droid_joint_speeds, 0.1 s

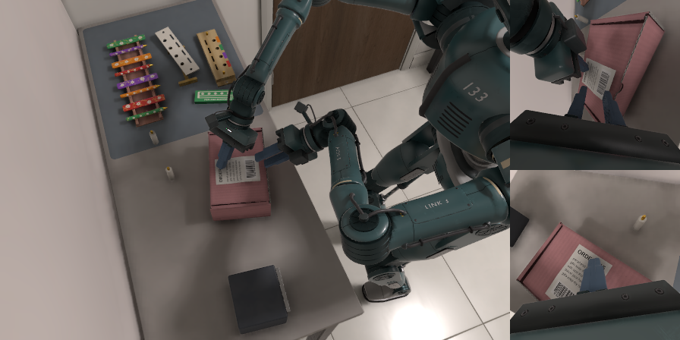R joints 95 20 -119 76 94 -30 12, 611 -31 91, 40 41 -82, 71 -70 0, 0. L joints 82 13 -106 108 22 -88 17, 503 -11 122, 82 0 -57, -57 -1 -82, 30. Torso joints 413. Base. Camera 550 532 1023, -2 -50 -87, -100 9 -3

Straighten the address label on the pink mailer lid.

[0.07, 0.04, 0.00, 0.07, 0.02, -0.03, 0.02, 0.99, 0.25, 0.60, -0.13, 0.69, 0.02, -0.02, 0.08, 0.73, -0.008, 0.000, 0.000, 0.00]
